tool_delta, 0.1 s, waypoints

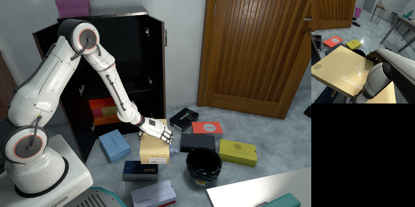R -44 790 810, -6 98 20, 100 5 4, 136, tips 22 -20 172, 29 155 172, 5 154 176, -18 153 171, -40 153 142. Base. Camera 1315, -3 56 83, 100 5 0

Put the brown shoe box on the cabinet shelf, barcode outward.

R500501499500500498500t496523504i500487504m502487502r501494502l501500500 B500500500
